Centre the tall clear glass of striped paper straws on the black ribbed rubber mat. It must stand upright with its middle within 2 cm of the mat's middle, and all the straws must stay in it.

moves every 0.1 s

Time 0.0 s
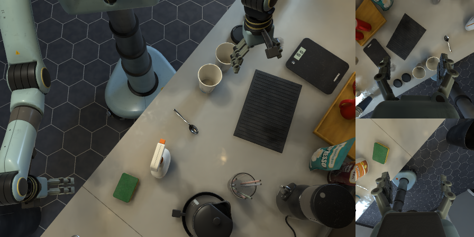C577 R410723251500600500401500488104e401692325 L562694339520594471403513478104e597650420

hold
L500501495497500500500
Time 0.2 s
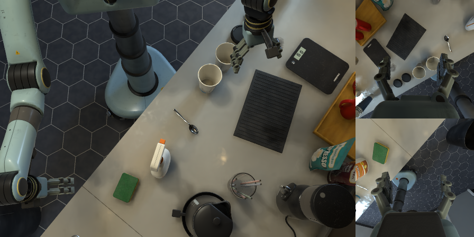C577 R410723251500600500401500488104e401692325 L562694339520593470403513478104e597650420

L500504486493500500500
L501509478490500500500e499503500
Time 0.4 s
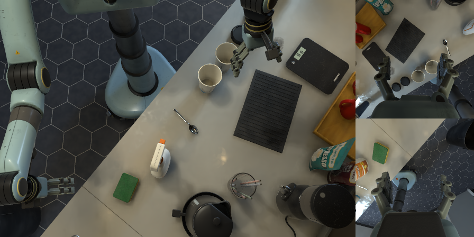C577 R410723251500600500401500488104e401692325 L562695335520591464403512477104e597652420

R500499501 L502513472487501500500e501504499
Re500502500 L502515467484502500500e500496500
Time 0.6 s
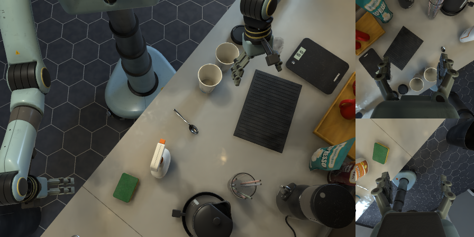C577 R410723251500600500401500488104e401692325 L563698329519587455403509477104e597652420

Re500501501 L502516464482502501500e500497499
L503515464481503501500e500497499
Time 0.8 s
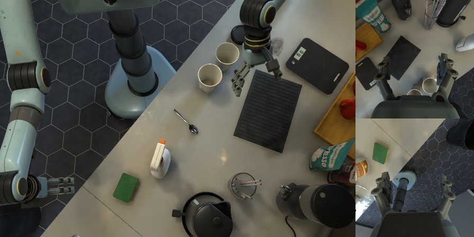C577 R410722251500600500401500488104e401692325 L564702321518581444403506477104e597651420

L505516466480503501500e500510499
L506515468480504501500e500505499
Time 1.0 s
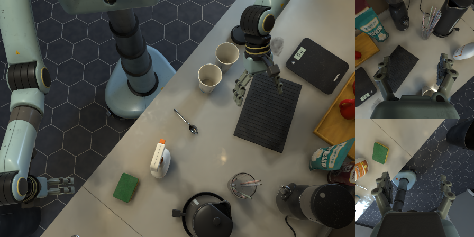C577 R410723251500600500401500488104e401692326 L565705314516572432402502478104e597652419

L507514471481505501500e500510503
L508513476481506501500e499518504
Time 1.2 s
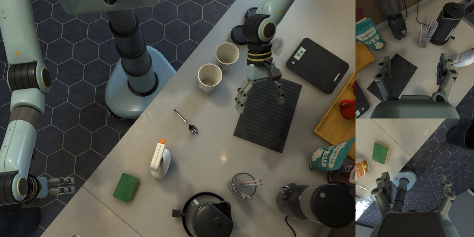C577 R410723251500600500401500488104e401692325 L567708308513562422402499482104e597653419

L509513480481507501500e498533511
R500499500 L510513484482508501500e496538515
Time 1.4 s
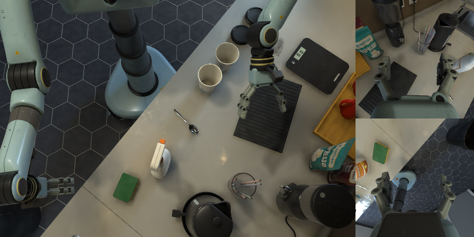C577 R410723251500600500401500488104e401692326 L569711303508551414401496488104e597659422

L511513487483508501500e493540516
L511512490483509500500e490538517
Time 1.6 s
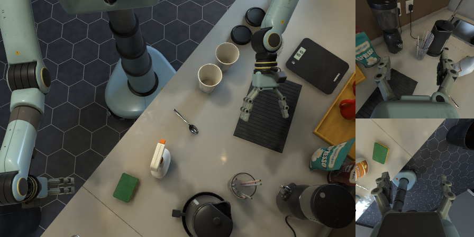C577 R410723251500600500401500488104e401692325 L572714300503539408400494494104e596668425

L510511493484511499500e489537515
L509512496487512499500e487537513
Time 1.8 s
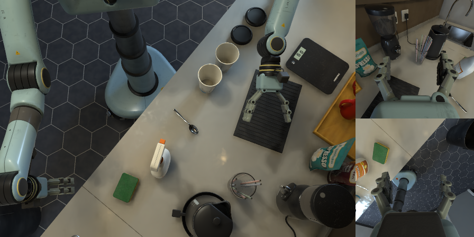C577 R410723251500600500401500488104e401692325 L574716299495529404400495504104e594675428

L508513497490512498500
L506513496492512498500
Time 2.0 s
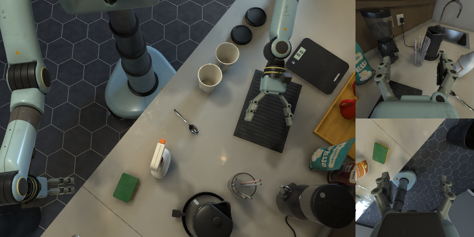C577 R410723251500600500401500488104e401692325 L576718298486522403401497513104e591683430

L504515495495512498500
L502517491499512497500
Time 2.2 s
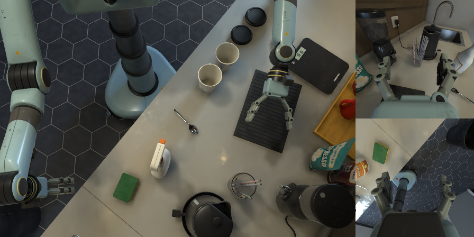C577 R410723251500600500401500488104e401692325 L577722297478519404403499522104e587691430

L500519487502511497500
L497520483504510496500
